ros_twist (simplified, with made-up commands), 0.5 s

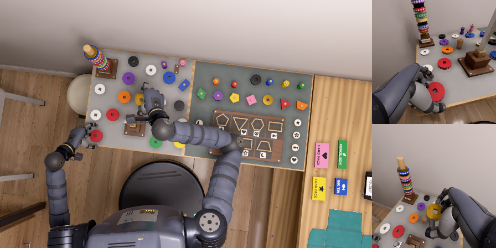R 520 -24 258, 10 48 -87, 98 -21 0, 25, tips 16 19 107, 16 75 108, 6 45 62, -10 43 56, -22 42 51. L 419 212 27, -5 -49 -87, -100 10 0, 49, tips 15 -3 124, 15 -91 125, 6 -44 74, -10 -40 66, -21 -39 60. Base. Camera 333 -174 1458, 7 -1 -100, -9 -100 0

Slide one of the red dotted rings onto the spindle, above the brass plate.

right_twist: {linear: {x: -0.129, y: 0.120, z: 0.032}, angular: {x: 0.00, y: 0.00, z: 0.00}}
right_gripper: {position: 0.010}
right_thumb: {thumb_x: 0.000, thumb_y: 0.000, thumb_z: 0.000}
right_index: {index_x: 0.000, index_y: 0.000, index_z: 0.000}
right_middle: {middle_x: 0.000, middle_y: 0.000, middle_z: 0.000}
right_ring: {ring_x: 0.000, ring_y: 0.000, ring_z: 0.000}
right_little: {little_x: 0.000, little_y: 0.000, little_z: 0.000}
left_twist: {linear: {x: 0.000, y: 0.000, z: 0.000}, angular: {x: 0.00, y: 0.00, z: 0.00}}
left_gripper: {position: 0.049}
left_thumb: {thumb_x: 0.000, thumb_y: 0.000, thumb_z: 0.000}
left_index: {index_x: 0.000, index_y: 0.000, index_z: 0.000}
left_middle: {middle_x: 0.000, middle_y: 0.000, middle_z: 0.000}
left_ring: {ring_x: 0.000, ring_y: 0.000, ring_z: 0.000}
left_little: {little_x: 0.000, little_y: 0.000, little_z: 0.000}
cmd_vel: {linear: {x: 0.000, y: 0.000}, angular: {z: 0.000}}
